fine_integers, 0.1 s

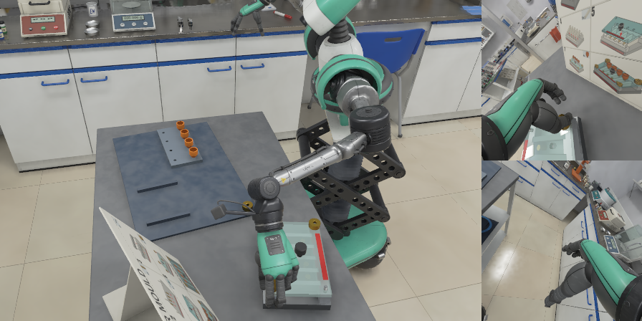R 390 -308 206, 0 0 -100, 100 0 0, 96, tips 15 -12 123, 21 106 124, 4 106 125, -13 107 122, -28 104 102. L 330 831 76, -2 9 -100, 28 -96 -10, 30, tips 20 -29 123, 23 -74 126, 6 -74 125, -10 -40 66, -21 -39 60. Base. Camera 397 1369 844, 0 -79 -61, -100 -2 3
39045,-30796,20647,22218,22206,-30,9600,1497,-1204,12306,2111,10565,12424,396,10633,12532,-1253,10668,12163,-2813,10436,10223,32998,83066,7563,-30163,-4301,165,2997,2043,-2924,12307,2337,-7414,12559,604,-7428,12485,-1028,-4000,6594,-2124,-3862,5951,0,0,0

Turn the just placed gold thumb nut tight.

38981,-30839,20660,22218,22206,-11,9600,1492,-1200,12307,2112,10562,12425,393,10631,12533,-1256,10666,12164,-2815,10434,10224,31313,82150,7447,-30206,-4326,211,4140,1647,-1702,12458,2333,-7365,12561,601,-7419,12484,-991,-4008,6554,-2067,-3874,5952,6,-9,-6
